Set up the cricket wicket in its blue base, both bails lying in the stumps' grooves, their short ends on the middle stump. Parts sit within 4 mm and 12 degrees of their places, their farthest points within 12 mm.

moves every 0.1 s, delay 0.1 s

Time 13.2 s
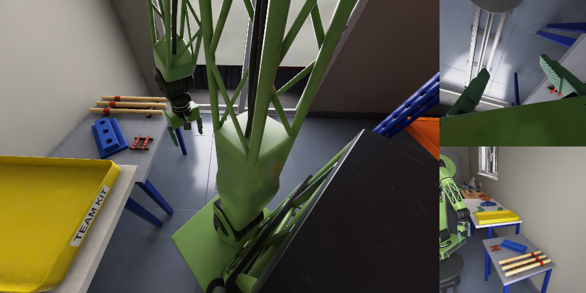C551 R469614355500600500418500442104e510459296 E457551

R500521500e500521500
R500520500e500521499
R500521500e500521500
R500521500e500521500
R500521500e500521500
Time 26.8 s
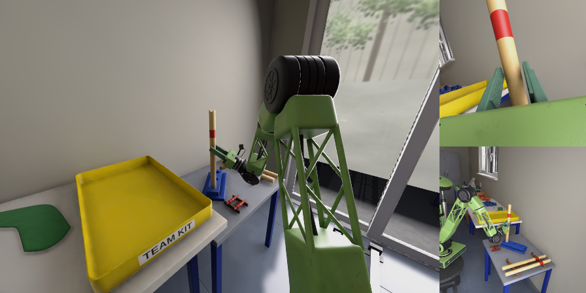C519 R489559425415454526529501596043e546494341 E500519

hold
hold
hold
R506500498
R514500496500500499496
R525501493498501496500
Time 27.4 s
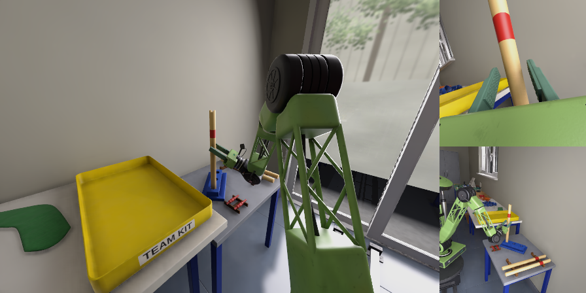C519 R491558424415454526529501596054e546494341 E500519

R532503493496501494500
R536507500494502490500
R533514511492503486500
R524517521492504484500
R515522530491504484500
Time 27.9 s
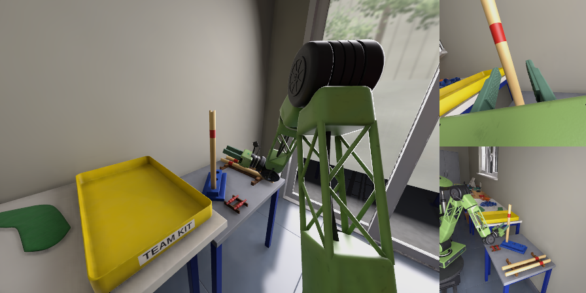C519 R508562425410472533533505594050e557490333 E500519

R511524534491504484500
R511523535491505484500
R510523535491505485500
R510522534491505485500
R510523535491505484500
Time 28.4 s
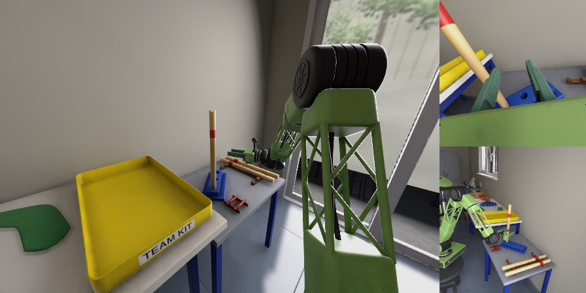C519 R514575444409505542542509590050e560491335 E500519

R510522534491506484500
R510523534491506484500
R511522533491506484500
R512522534491506485500
R512522533491505485500
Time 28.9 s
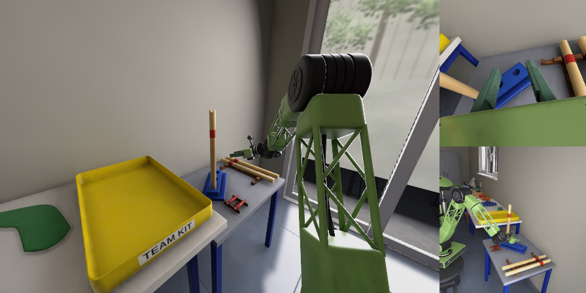C519 R520587462420538546553510584050e560494340 E500519

R512523533491505484500
R512522533492506484500
R512520533492506484500
R513522533492506485500
R513522533492506485500
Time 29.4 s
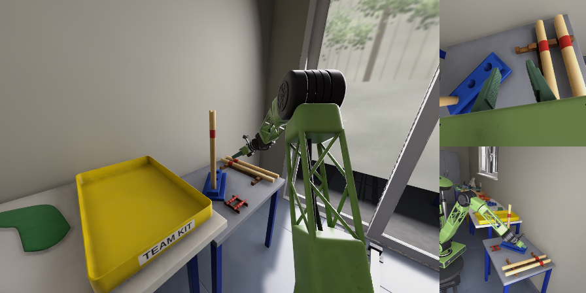C519 R527599480439566545563506577050e558500350 E500519

R514522533492506485500
R513520533494505488500
R511519532496504491500
R508514525498502495500
R505508516
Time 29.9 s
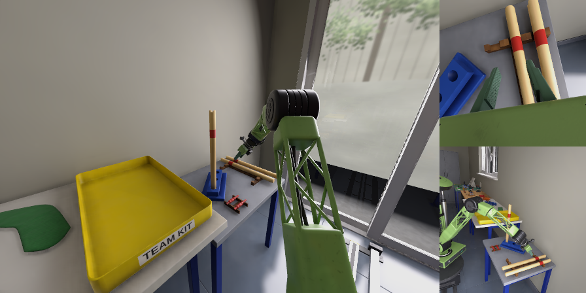C519 R534611499459582540571500571050e555512367 E500519

R503503508
R500502502
hold
hold
R501505499
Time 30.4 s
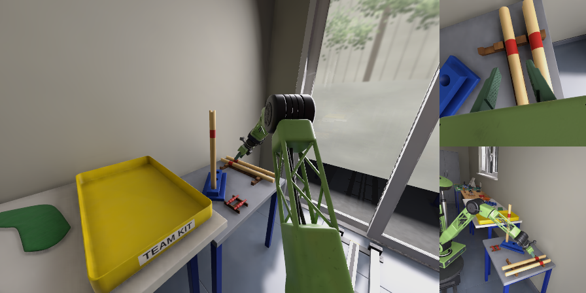C519 R534611501459582541571500571050e555513369 E500519

R501512499
R501522499
R501528499499501500500
R501529499
R500525499
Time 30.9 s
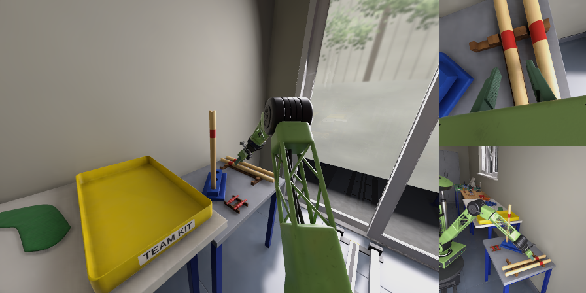C519 R535623500460582540571500570050e556517372 E500519

R500520499
R500514500
R500507500
hold
hold
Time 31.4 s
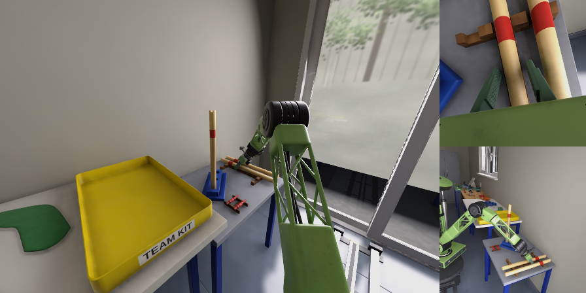C519 R535629500460582540571500570050e556519375 E500519

R500500500500500500460
R500500500500500500460
R500500500500500500460
R500500500500500500463
hold
hold
